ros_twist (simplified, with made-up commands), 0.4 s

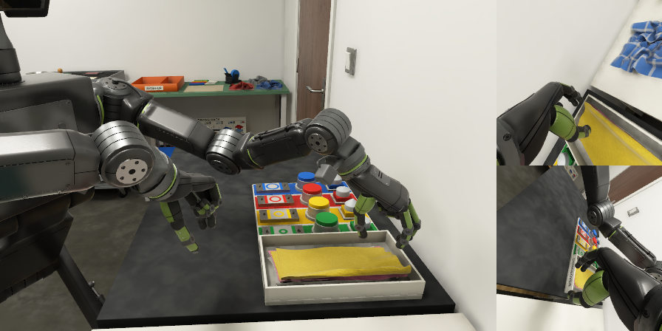R 451 63 160, 27 16 -95, -37 93 6, 50, tips 15 15 124, 24 79 126, 6 79 125, -10 40 66, -22 39 59. L 700 283 119, 1 13 -99, -98 -18 -3, 50, tips 14 -15 125, 24 -80 126, 7 -80 125, -10 -40 66, -21 -39 59. Base. Camera 809 -310 494, -52 76 -38, 83 56 -2

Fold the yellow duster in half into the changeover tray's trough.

right_twist: {linear: {x: -0.024, y: -0.046, z: 0.006}, angular: {x: -0.08, y: 0.04, z: -0.11}}
right_gripper: {position: 0.050}
right_thumb: {thumb_x: 0.000, thumb_y: 0.000, thumb_z: 0.000}
right_index: {index_x: 0.000, index_y: 0.000, index_z: 0.000}
right_middle: {middle_x: 0.000, middle_y: 0.000, middle_z: 0.000}
right_ring: {ring_x: 0.000, ring_y: 0.000, ring_z: 0.000}
right_little: {little_x: 0.000, little_y: 0.000, little_z: 0.000}
left_twist: {linear: {x: 0.015, y: 0.002, z: -0.016}, angular: {x: -0.16, y: -0.03, z: 0.58}}
left_gripper: {position: 0.050}
left_thumb: {thumb_x: 0.000, thumb_y: 0.000, thumb_z: 0.000}
left_index: {index_x: 0.000, index_y: 0.000, index_z: 0.000}
left_middle: {middle_x: 0.000, middle_y: 0.000, middle_z: 0.000}
left_ring: {ring_x: 0.000, ring_y: 0.000, ring_z: 0.000}
left_little: {little_x: 0.000, little_y: 0.000, little_z: 0.000}
cmd_vel: {linear: {x: 0.000, y: 0.000}, angular: {z: 0.000}}
